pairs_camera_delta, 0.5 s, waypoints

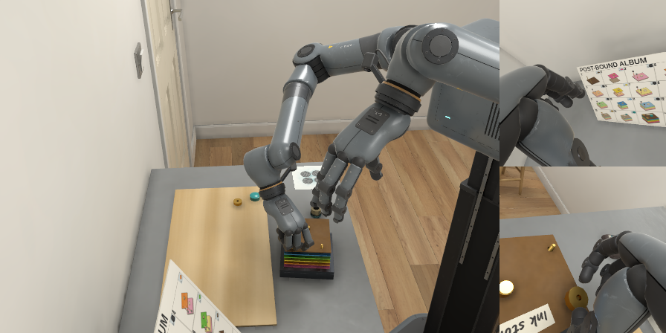R 106 192 1303, 3 82 58, 54 47 -70, 16, tips 17 24 108, 26 69 109, 6 44 75, -13 41 67. L 153 32 800, 3 82 57, 79 -37 49, 96, tips 17 13 122, 29 -106 123, 6 -107 125, -18 -107 121. Base. Camera 1858, -3 -82 -58

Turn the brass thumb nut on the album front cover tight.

R: position x=+4 y=+8 z=+2 rotation rx=-1.5 ry=-28.8 rz=-20.8 grip=+1 thumb thumb_x=+0 thumb_y=+0 thumb_z=+0 index index_x=+0 index_y=+0 index_z=+0 middle middle_x=+0 middle_y=+0 middle_z=+0 ring ring_x=+0 ring_y=+0 ring_z=-1 | L: position x=+0 y=+1 z=+0 rotation rx=+0.1 ry=+0.0 rz=+0.0 | base forward=+0 left=+0 turn_left=+0.0
